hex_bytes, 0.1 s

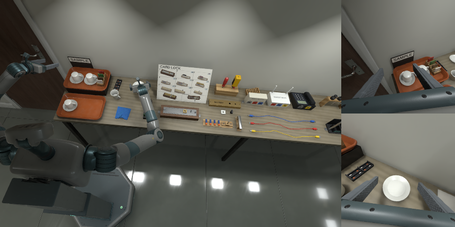R -186 1349 1032, -21 63 75, 96 0 28, 128. L -774 1085 984, 26 57 78, 95 0 -31, 94. Base. Camera 1427, 5 87 49, 100 -6 0

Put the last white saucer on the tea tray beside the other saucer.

7B67F989780080080000C800800800800800800437800800800
